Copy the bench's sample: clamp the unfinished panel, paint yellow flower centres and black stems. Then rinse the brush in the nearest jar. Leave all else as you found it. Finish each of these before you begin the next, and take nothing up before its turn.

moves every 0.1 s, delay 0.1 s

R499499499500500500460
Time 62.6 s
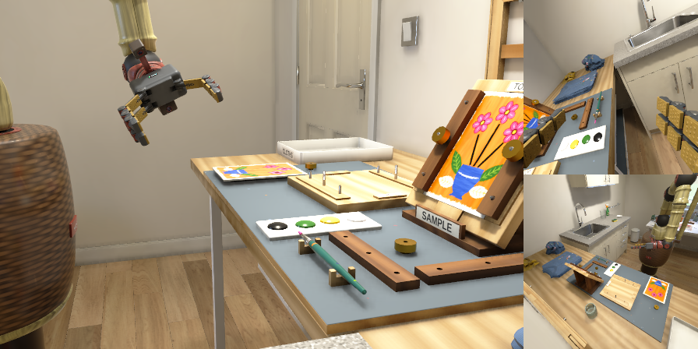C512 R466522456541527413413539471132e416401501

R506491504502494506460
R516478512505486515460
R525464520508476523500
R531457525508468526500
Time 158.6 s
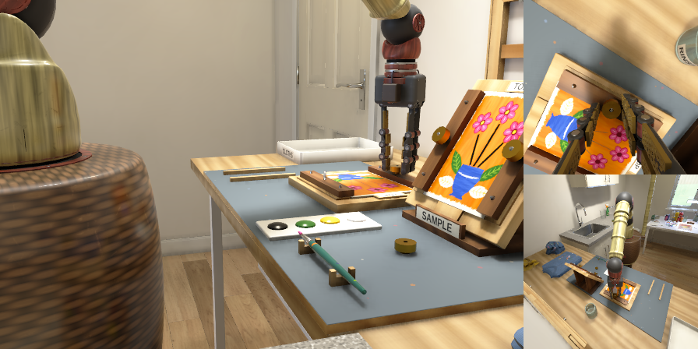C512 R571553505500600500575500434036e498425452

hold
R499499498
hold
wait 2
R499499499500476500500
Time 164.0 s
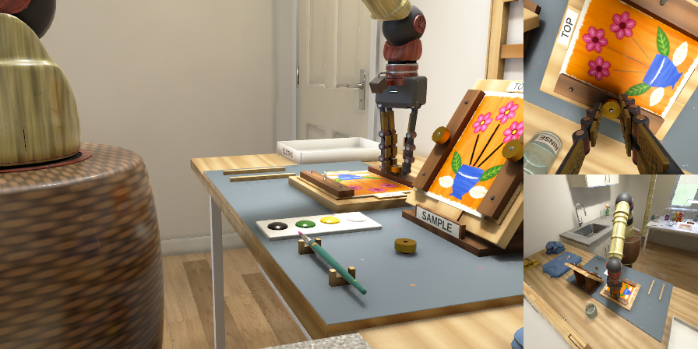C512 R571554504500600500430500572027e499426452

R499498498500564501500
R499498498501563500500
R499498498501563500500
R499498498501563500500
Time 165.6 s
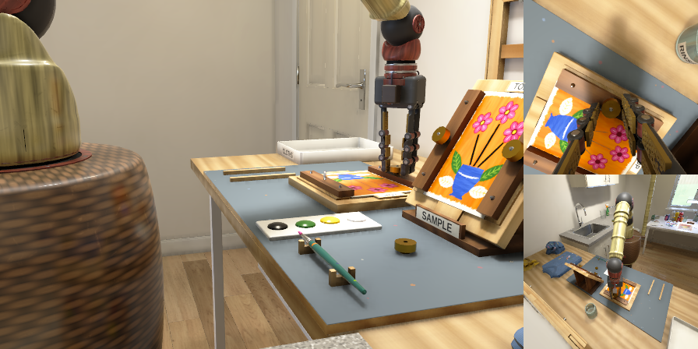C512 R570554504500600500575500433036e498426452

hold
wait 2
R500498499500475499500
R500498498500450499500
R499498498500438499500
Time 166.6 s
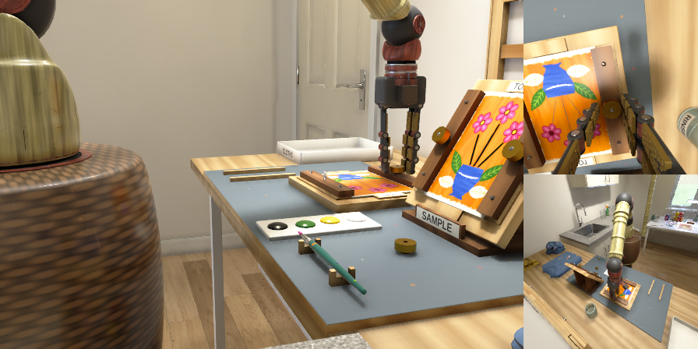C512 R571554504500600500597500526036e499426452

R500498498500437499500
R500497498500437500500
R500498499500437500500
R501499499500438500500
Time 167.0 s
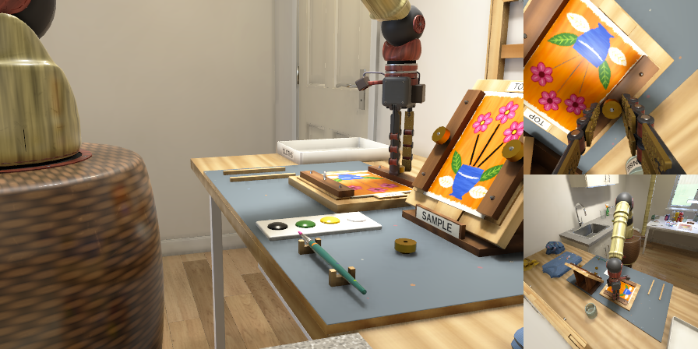C512 R571554504500600500540500592036e498426452

R500499499500438499500
R500498499500437499500
R500497499500437499500
R500498499499437499500
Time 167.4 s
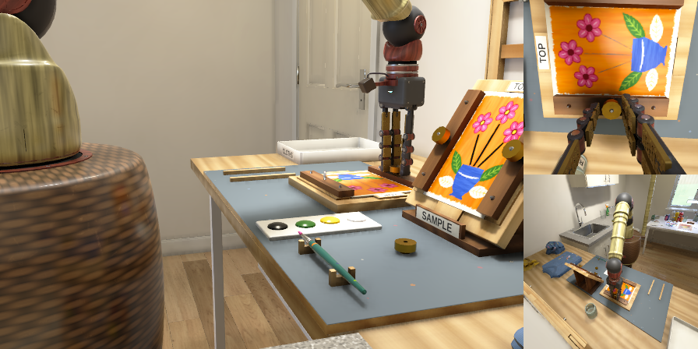C512 R571554504500600500454500589036e499426452

R500498499499437499500
R499498500500437500500
R499498500500438500500
R499498499500438499500
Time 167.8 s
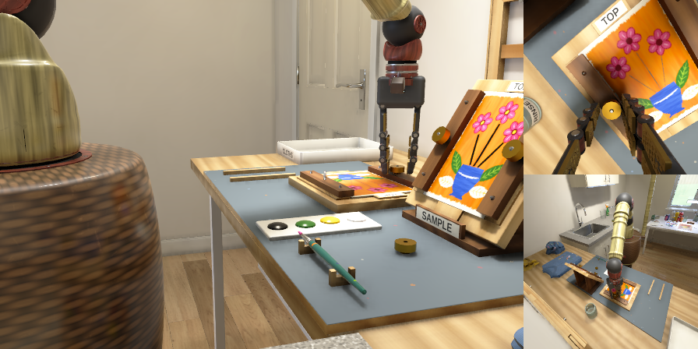C512 R571554504500600500402500520036e499426452

R499498499500441499464
R499498499500460499500
R500499499500481500500
hold
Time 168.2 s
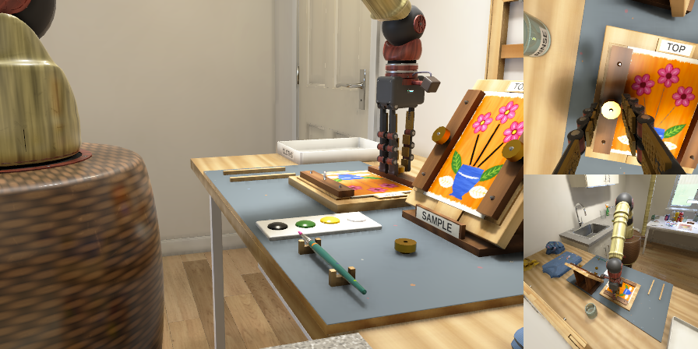C512 R571554505500600500416500447036e498426452

R500498498500499500500
hold
hold
hold
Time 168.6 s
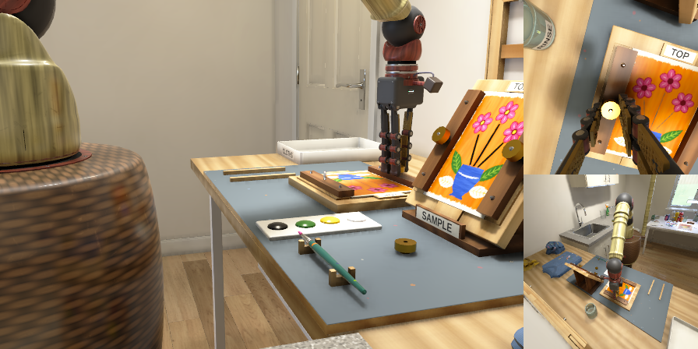C512 R571554505500600500418500442027e499426452

hold
R500498499500522500500
R501498499501544500500
R501498498501556500500
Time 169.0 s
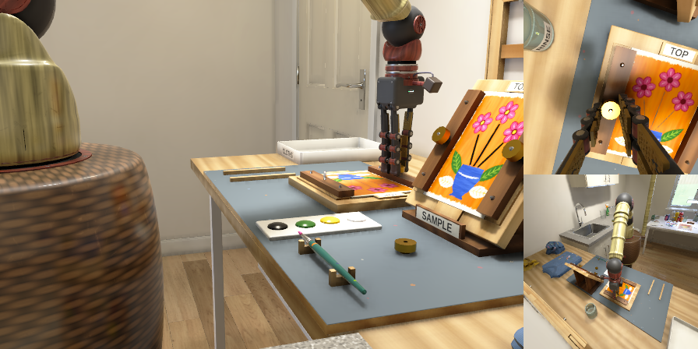C512 R571554505500600500413500451027e499426452

R501498498501557500500
R501498498501557500500
R501498498501557500500
R501498497501557500500
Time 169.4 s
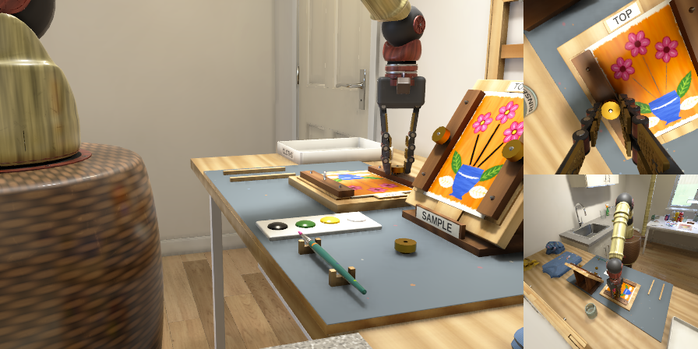C512 R571554505500600500401500517027e499426452

R501498497501557500500
R500498497501557501500
R500498497501557501500
R500498497501557501500
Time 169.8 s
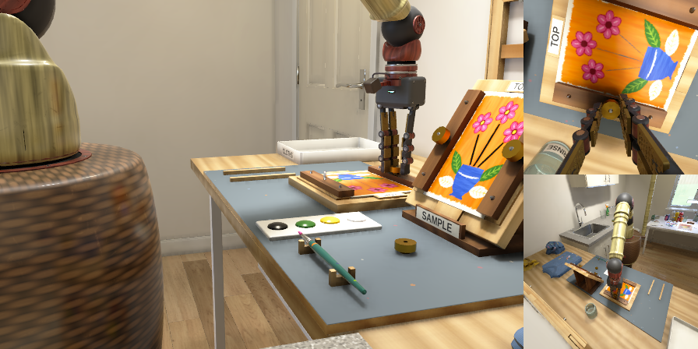C512 R571554505500600500451500587027e499426452

R500497496501558500500
R499497496500558500500
R499497497500556500500
R499497499501538501500
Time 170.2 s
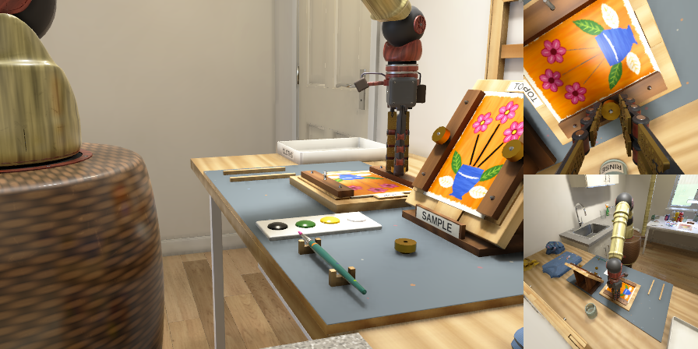C512 R571554504500600500528500596028e499426452

R499497499501519500500
hold
hold
hold
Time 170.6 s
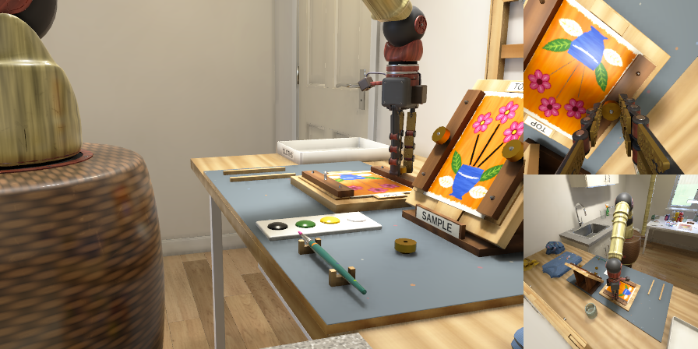C512 R571554504500600500559500580027e498426452

R498497500501523500500
R497497500501545501500
R497497500501557501500
R498497499501558500500
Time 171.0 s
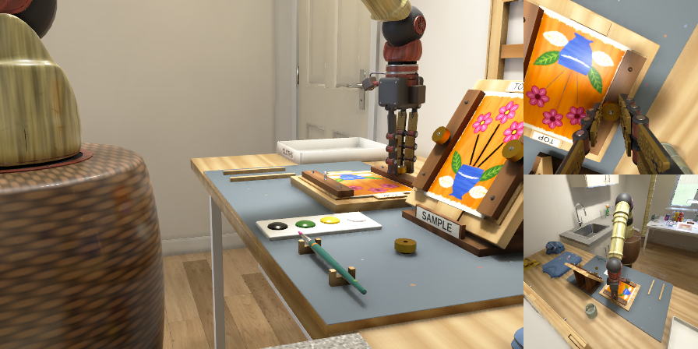C512 R571554504500600500580500560027e498426452

R499497499501559500500
R498497499501558500500
R498498498500558501500
R498497499500555500500
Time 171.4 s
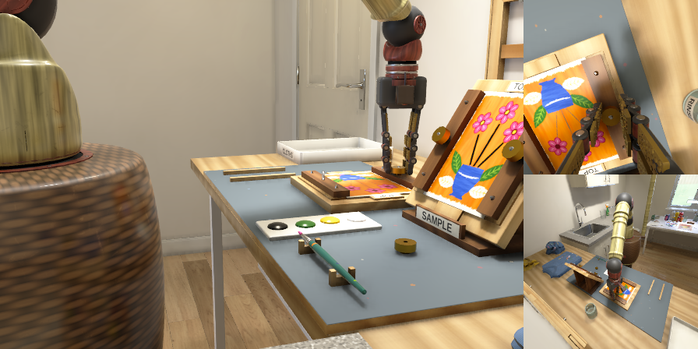C512 R571554504500600500600500493027e498426452

R498498500500538500500
R497498500500518500500
R497498499500506500500
R498497499
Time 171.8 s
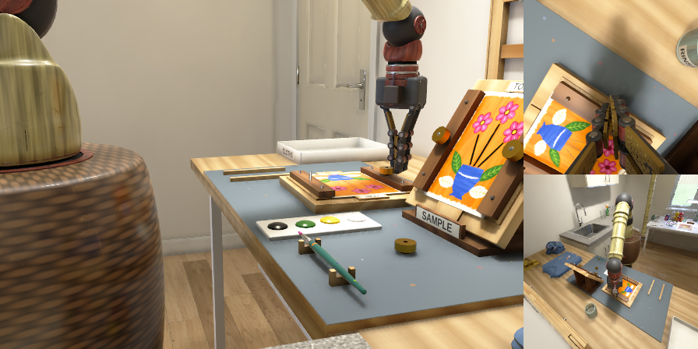C512 R571554504500600500576500435000e498426452

hold
hold
R499498499500500500500
hold
hold
